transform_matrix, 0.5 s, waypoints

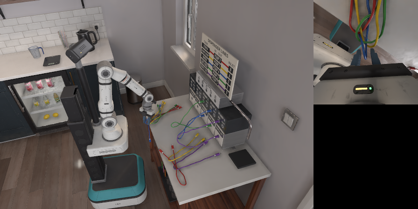R 334 12 823, -13 -16 -98, 77 -64 0, 28. Base. Camera 334 -1244 1997, 6 78 -63, 99 -12 -6
matrix: 0.623 0.771 -0.128 0.334 0.755 -0.636 -0.157 0.012 -0.202 0.001 -0.979 0.823; gripper: 0.028
base: 0.000 0.000 0.000

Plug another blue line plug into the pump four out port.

matrix: 0.625 0.771 -0.127 0.331 0.754 -0.637 -0.156 0.008 -0.201 0.002 -0.980 0.822; gripper: 0.000
